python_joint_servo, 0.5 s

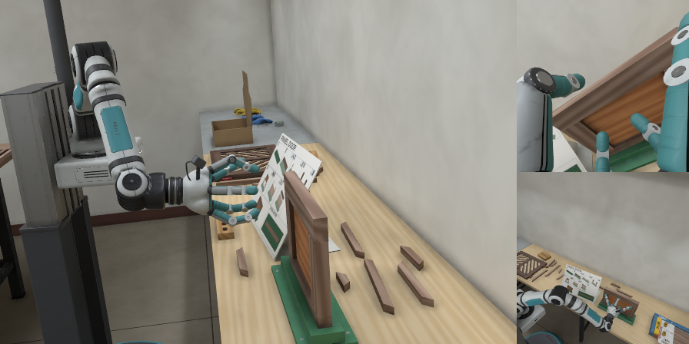R joints 67 52 81 -83 -73 -134, 553 -546 287, 99 11 -12, -12 -1 -99, 78, tips 0 -47 146, 111 -36 131, 27 38 146, -28 38 147, -113 -37 129. Torso joints 738. Base. Camera 582 -1665 644, -1 96 -27, 100 -1 -8
arm.servo_j([1.168, 0.912, 1.421, -1.457, -1.278, -2.331])
arm.gripper.move(0.078)
arm.move_thumb(0.000, -0.047, 0.146)
arm.move_index(0.111, -0.036, 0.131)
arm.move_middle(0.027, 0.038, 0.146)
arm.move_ring(-0.028, 0.038, 0.147)
arm.move_little(-0.113, -0.037, 0.129)
torso.move(0.738)
base.move(0.000, 0.000, 0.000)

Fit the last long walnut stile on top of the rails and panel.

finish()
